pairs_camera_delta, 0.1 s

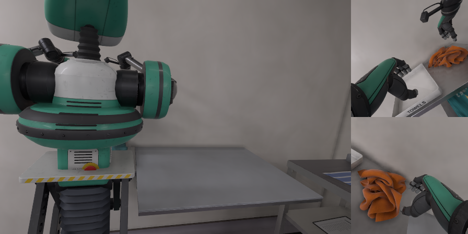R -335 -182 1235, -10 96 27, -11 -28 95, 56, tips 15 11 125, 21 82 125, 4 82 126, -13 82 122, -28 85 110. L -545 -205 1001, -13 76 64, 6 65 -76, 56, tips 15 -12 124, 21 -82 125, 4 -82 125, -13 -83 122, -28 -85 109. Base. Camera 1354, 9 -98 -19

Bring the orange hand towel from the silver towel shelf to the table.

R: position x=-2 y=+6 z=+11 rotation rx=-1.8 ry=+9.3 rz=+1.2 grip=-4 thumb thumb_x=+0 thumb_y=+3 thumb_z=+0 index index_x=+0 index_y=-2 index_z=+0 middle middle_x=+0 middle_y=+0 middle_z=+0 ring ring_x=+0 ring_y=-2 ring_z=+0 little little_x=+0 little_y=-2 little_z=+0 | L: position x=+0 y=+0 z=+1 grip=+1 thumb thumb_x=+0 thumb_y=-1 thumb_z=+0 index index_x=+0 index_y=+1 index_z=+0 middle middle_x=+0 middle_y=+1 middle_z=+0 ring ring_x=+0 ring_y=+1 ring_z=+0 little little_x=+0 little_y=-1 little_z=+0 | base forward=+0 left=+0 turn_left=+0.0
